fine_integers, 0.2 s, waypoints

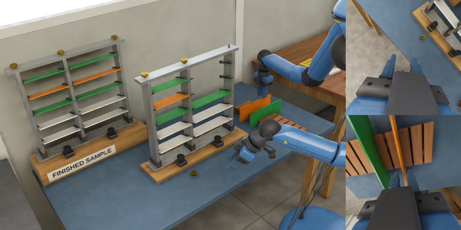R 455 -493 117, 0 0 -100, 86 -50 0, 24. L 413 233 204, 59 3 -81, 15 -99 7, 42. Base. Camera 117 1239 1074, 39 -76 -52, -90 -42 -7
45478,-49258,11699,27228,15660,32,2430,41312,23258,20414,29561,2563,9640,4196,0,0,0

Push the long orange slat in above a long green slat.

45416,-49193,10708,27235,15663,24,2430,41299,23241,20423,29562,2563,9639,4196,-5,-9,-1
